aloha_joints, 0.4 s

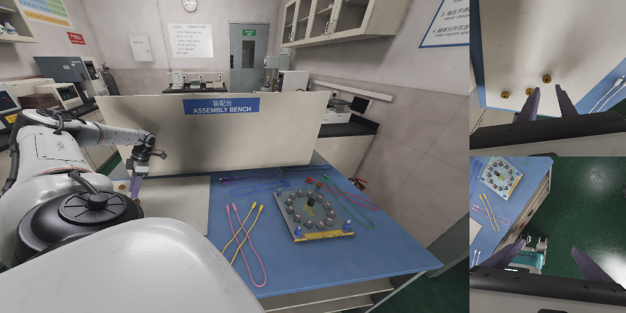R joints 150 32 -101 85 -39 115 -120, 335 -164 525, 0 0 -100, 0 -100 0, 128. L joints 60 107 -95 69 -85 81 -38, 59 743 74, -43 0 -90, 0 -100 0, 41. Torso joints 404. Base. Head 54 32. Camera 123 72 575, 50 68 -53, 81 -59 0
[1.039, 1.863, -1.661, 1.209, -1.487, 1.415, -0.661, 0.32, 2.615, 0.553, -1.755, 1.480, -0.689, 2.004, -2.096, 1.00, 0.404, 0.000, 0.000, 0.000, 0.938, 0.558]

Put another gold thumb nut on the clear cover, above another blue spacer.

[1.225, 2.116, -1.808, 1.310, -1.266, 1.138, -0.868, 0.32, 2.614, 0.551, -1.756, 1.478, -0.690, 2.004, -2.097, 1.00, 0.404, 0.000, 0.000, 0.000, 0.937, 0.558]
